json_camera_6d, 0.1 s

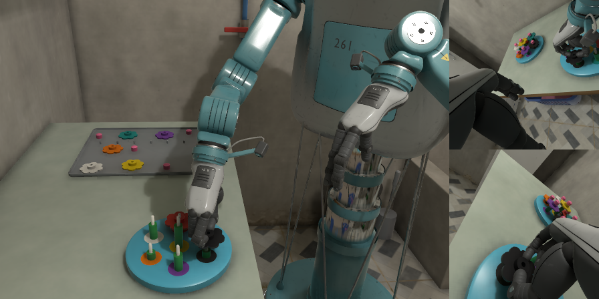R -34 161 687, -2 90 44, -31 42 -85, 9, tips 17 29 106, 18 61 108, 6 44 66. L 207 28 626, -2 90 45, 69 -31 65, 96, tips 15 12 123, 21 -106 124, 4 -106 125. Base. Camera 1290, 2 -90 -44
{"right": {"position": [-0.034, 0.161, 0.687], "rotation": [0.949, 0.160, -0.272, -0.314, 0.415, -0.854], "gripper": 0.009, "thumb": [0.017, 0.029, 0.106], "index": [0.018, 0.061, 0.108], "middle": [0.006, 0.044, 0.066]}, "left": {"position": [0.207, 0.028, 0.626], "rotation": [-0.722, -0.323, 0.612, 0.692, -0.308, 0.653], "gripper": 0.096, "thumb": [0.015, 0.012, 0.123], "index": [0.021, -0.106, 0.124], "middle": [0.004, -0.106, 0.125]}, "base": [0.000, 0.000, 0.000]}

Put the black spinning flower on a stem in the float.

{"right": {"position": [-0.038, 0.164, 0.687], "rotation": [0.949, 0.160, -0.272, -0.315, 0.415, -0.854], "gripper": 0.006, "thumb": [0.017, 0.030, 0.105], "index": [0.019, 0.057, 0.106], "middle": [0.007, 0.044, 0.066]}, "left": {"position": [0.207, 0.028, 0.626], "rotation": [-0.722, -0.323, 0.612, 0.692, -0.308, 0.653], "gripper": 0.096, "thumb": [0.015, 0.012, 0.123], "index": [0.021, -0.106, 0.124], "middle": [0.004, -0.106, 0.125]}, "base": [0.000, 0.000, 0.000]}
